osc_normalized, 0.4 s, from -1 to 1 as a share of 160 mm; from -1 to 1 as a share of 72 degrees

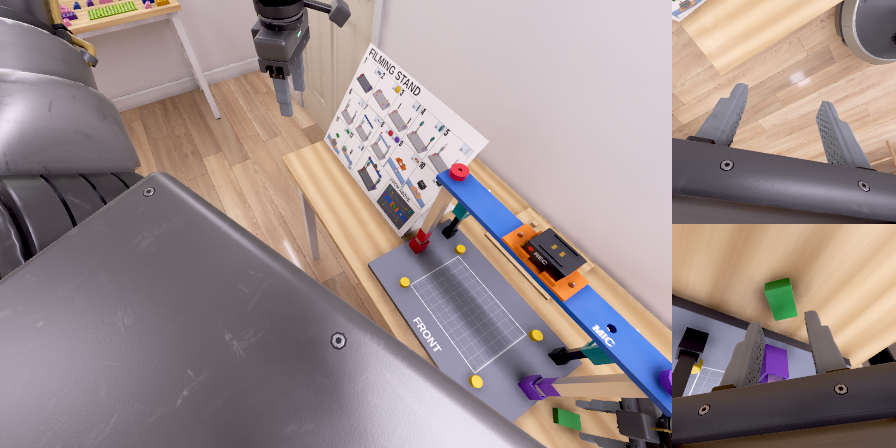R 328 -339 38, -9 24 -97, -94 -33 0, 38. L 430 377 314, 0 0 -100, -92 -39 0, 64. Base. Camera 105 40 632, 41 30 -86, 59 -81 0

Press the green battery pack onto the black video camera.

[0.003, 0.012, -0.001, 0.000, 0.000, 0.000, 0.31, 0.000, 0.000, 0.000, 0.000, 0.000, 0.000, -0.17, 0.000, 0.000, 0.000]
